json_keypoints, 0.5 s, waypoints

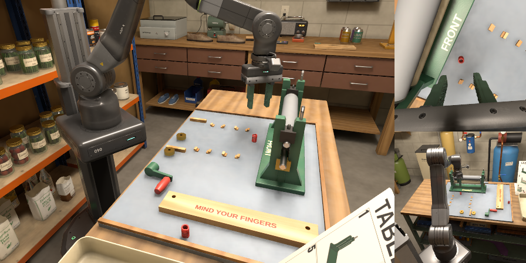R 541 328 147, -1 0 -100, -45 -89 0, 45. Base. Camera 1025 -315 468, -68 56 -47, 64 77 -1
{"arm": {"points": [541.4, 327.9, 267.0, 555.3, 357.0, 147.0, 526.0, 299.4, 147.0]}, "base": [0.0, 0.0, 0.000]}

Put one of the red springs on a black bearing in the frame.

{"arm": {"points": [538.1, 324.3, 207.0, 552.2, 353.2, 87.0, 522.8, 295.6, 87.1]}, "base": [-0.4, 0.2, 0.000]}
